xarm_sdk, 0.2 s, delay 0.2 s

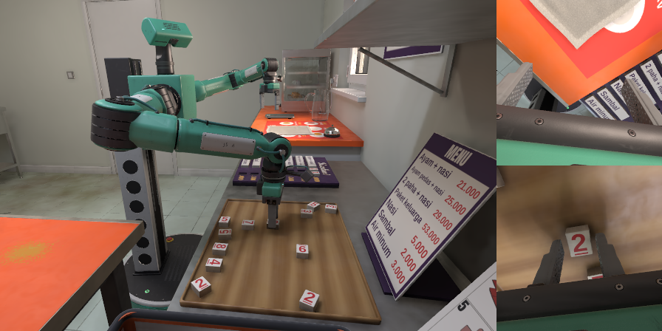R 457 -557 32, 0 1 -100, -23 -97 -1, 40. L 520 240 254, 0 0 -100, 56 -83 0, 110. Base. Camera 376 -1247 424, 2 95 -32, 100 -2 -2
right.set_servo_cartesian([456.7, -556.7, 32.4, -179.7, 0.1, -13.5])
right.set_gripper_position(308)
left.set_servo_cartesian([520.4, 240.4, 254.4, 179.9, 0.4, 34.1])
left.set_gripper_position(850)
base.move(0.0, 0.0, 0.0)

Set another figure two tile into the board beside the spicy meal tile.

right.set_servo_cartesian([456.4, -557.3, 27.1, -179.7, 0.0, -13.5])
left.set_servo_cartesian([520.0, 240.2, 254.6, 179.9, 0.4, 34.1])
